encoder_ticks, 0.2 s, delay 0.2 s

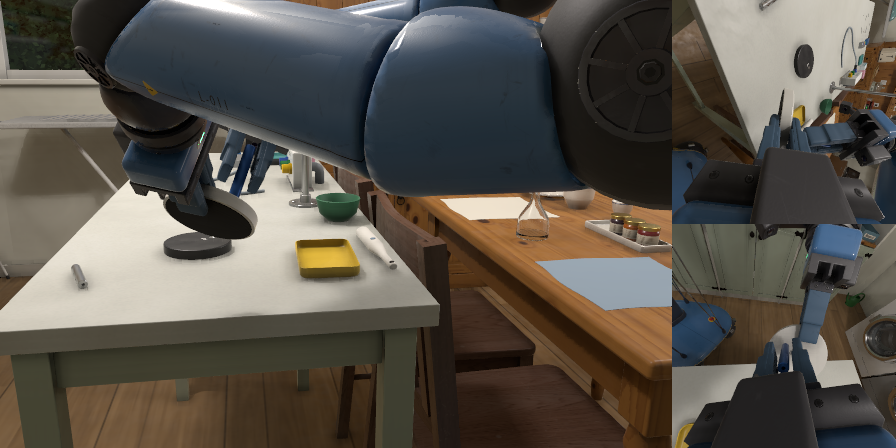R joints 6 48 34 51 -104 -140, 632 -108 157, -23 79 -57, 75 52 41, 23. L joints -13 25 76 39 -69 21, 650 -51 143, 34 -68 -65, 6 -67 74, 15. Torso joints 765. Camera 287 417 266, 39 -88 -26, -91 -41 0
2122,2598,2435,2630,868,460,23,1900,2334,2909,2492,1260,2292,15,765

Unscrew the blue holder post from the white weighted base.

2139,2458,2684,2695,922,1098,23,1902,2330,2916,2500,1260,2291,0,765
